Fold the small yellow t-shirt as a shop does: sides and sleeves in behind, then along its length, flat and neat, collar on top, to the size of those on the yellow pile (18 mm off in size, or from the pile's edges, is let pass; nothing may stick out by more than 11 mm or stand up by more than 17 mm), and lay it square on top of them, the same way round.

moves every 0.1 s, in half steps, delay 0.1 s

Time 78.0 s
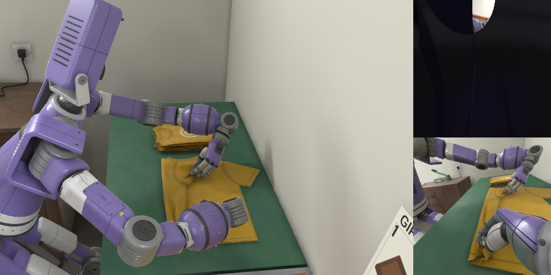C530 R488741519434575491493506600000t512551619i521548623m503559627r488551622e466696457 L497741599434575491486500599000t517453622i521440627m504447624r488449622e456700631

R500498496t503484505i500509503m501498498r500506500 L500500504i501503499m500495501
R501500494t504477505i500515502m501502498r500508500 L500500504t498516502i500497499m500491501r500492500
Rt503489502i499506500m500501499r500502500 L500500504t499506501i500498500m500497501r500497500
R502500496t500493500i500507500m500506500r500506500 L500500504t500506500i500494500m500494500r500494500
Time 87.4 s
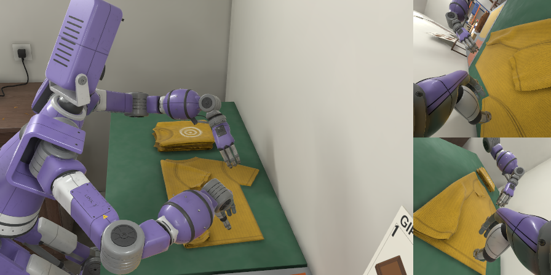C530 R523733523536593509490494599036t515521624i521572625m504572625r488573622e458689444 L530733606542591498489507599037t515479625i521427625m504427626r488427622e440701649

R558502509497494514500t500504500i500498500 L549504514
R555504510497494514500t500500501m500499500 L547506513t500498500
R552504508497494514500t500502500i500498500r500499500 L544504511t500499500
R547506508495494513500t500507499i500496500m500497500 L540504509
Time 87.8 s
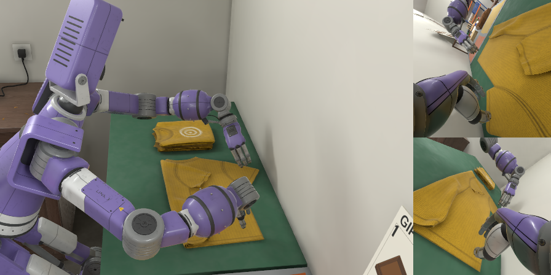C530 R534734524525596509486495599031t515525624i521570625m504571625r488571622e468690456 L540734608542591498489507599035t516478625i521428625m504428626r488427622e448699643

R542508506495494513500t500499500i500499500m500498500 L536508509501500498500
R537510507497496510500t500498500i500501500 L532514507
R529520506497498505500 L526522506
R522530505 L522528505500500500500
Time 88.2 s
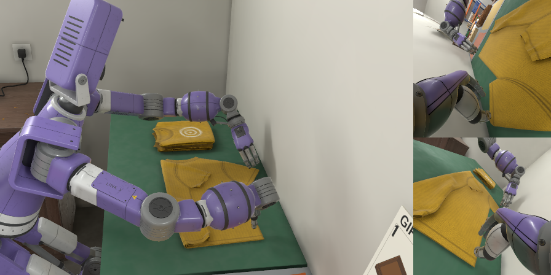C530 R543736526515599508482495598029t515525624i521569625m504569625r488570622e476689471 L548736610543590498490507599035t516478625i521428625m504428626r488427622e455696635

R519532503 L517530502
R514530503 L513528500
R509524500 L506522501
R503516499 L502514501
